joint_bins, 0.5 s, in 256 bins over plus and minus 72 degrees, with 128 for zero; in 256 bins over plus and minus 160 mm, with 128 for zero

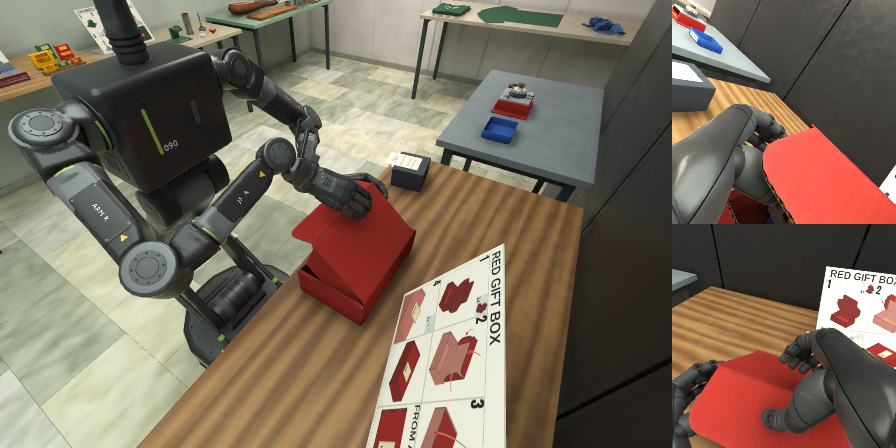R joints 64 11 -70 105 26 -75 93, 471 137 209, 9 53 -84, 99 0 11, 61, tips 15 8 125, 21 84 125, 4 84 126, -13 84 121, -28 87 109. L joints 16 44 -52 119 -44 -76 161, 489 237 137, 92 -28 -27, -33 -93 -16, 42, tips 15 -18 125, 21 -75 125, 4 -75 125, -12 -76 121, -28 -78 109. Torso joints 324. Base. Camera 754 -370 712, -39 59 -71, 84 54 -1

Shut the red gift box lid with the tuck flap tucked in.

123 130 121 133 108 132 132 119 128 129 128 128 128 128 128 128 128 128 128 128 128 128 128 110 145 142 139 146 141 119 110 128 128 128 128 128 128 128 128 128 128 128 128 128 128 128 129 128 128 128
